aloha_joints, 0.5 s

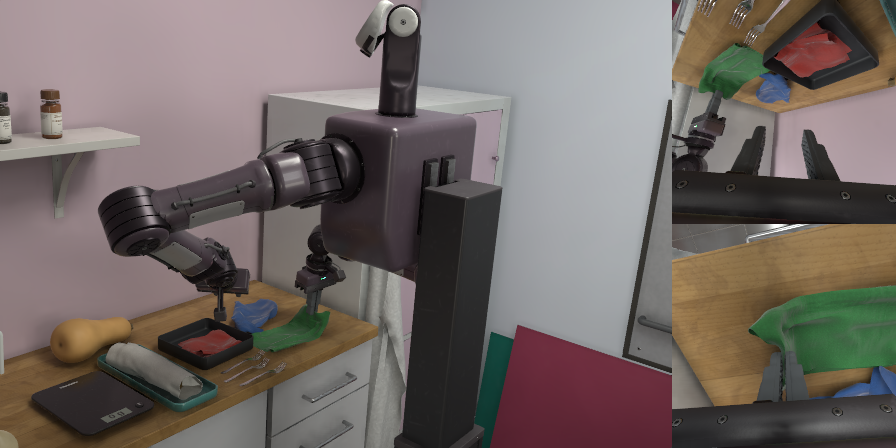R joints -4 4 6 98 -36 -85 36, 450 -250 939, 14 -5 -99, 10 99 -3, 3. L joints 65 68 -111 126 2 -18 63, 428 78 1083, 53 -62 -58, 77 64 1, 39. Torso joints 940. Base. Camera -739 1156 1708, 60 -75 -27, -77 -64 6
[1.142, 1.182, -1.935, 2.195, 0.040, -0.315, 1.093, 0.35, -0.073, 0.074, 0.110, 1.718, -0.626, -1.488, 0.628, 0.03, 0.940, 0.000, 0.000, 0.000]

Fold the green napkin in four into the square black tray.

[1.150, 1.299, -1.928, 2.221, 0.011, -0.229, 1.073, 0.35, -0.046, 0.164, -0.111, 1.776, -0.548, -1.584, 0.750, 0.03, 0.940, 0.000, 0.000, 0.001]
